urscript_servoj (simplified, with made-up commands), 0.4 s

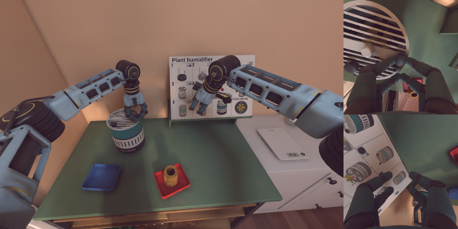R joints 102 6 -94 58 -85 66 58, 633 55 1085, 37 31 -88, -93 14 -34, 32, tips 19 -24 131, 19 24 131, -19 24 131, -19 -24 131. L joints 86 47 -77 74 -95 99 -28, 562 314 1016, -1 0 -100, 59 -81 0, 18, tips 19 17 130, 19 -18 131, -19 -6 126, -19 5 126. Torso joints 712. Base. Head 16 39. Camera 138 25 1424, 75 22 -63, 28 -96 0
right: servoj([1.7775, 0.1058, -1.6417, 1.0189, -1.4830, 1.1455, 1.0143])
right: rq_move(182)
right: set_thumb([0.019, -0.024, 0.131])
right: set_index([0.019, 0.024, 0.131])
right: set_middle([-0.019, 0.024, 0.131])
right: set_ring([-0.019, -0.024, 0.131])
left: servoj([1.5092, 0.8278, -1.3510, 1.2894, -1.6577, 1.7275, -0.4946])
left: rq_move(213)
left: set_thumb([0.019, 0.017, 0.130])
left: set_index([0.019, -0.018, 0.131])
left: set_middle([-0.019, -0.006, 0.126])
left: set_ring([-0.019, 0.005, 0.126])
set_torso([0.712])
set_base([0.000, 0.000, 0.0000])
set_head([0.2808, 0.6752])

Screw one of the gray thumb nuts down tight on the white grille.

right: servoj([1.7785, 0.1072, -1.6422, 1.0225, -1.4839, 1.1452, 1.0168])
right: set_middle([-0.019, 0.023, 0.131])
right: set_ring([-0.019, -0.023, 0.131])
left: servoj([1.5164, 0.8661, -1.3595, 1.2880, -1.6547, 1.7278, -1.5850])
left: rq_move(247)
left: set_thumb([0.019, 0.001, 0.124])
left: set_index([0.019, 0.008, 0.119])
left: set_middle([-0.019, 0.006, 0.120])
left: set_ring([-0.019, -0.006, 0.120])
set_base([0.000, 0.000, 0.0003])
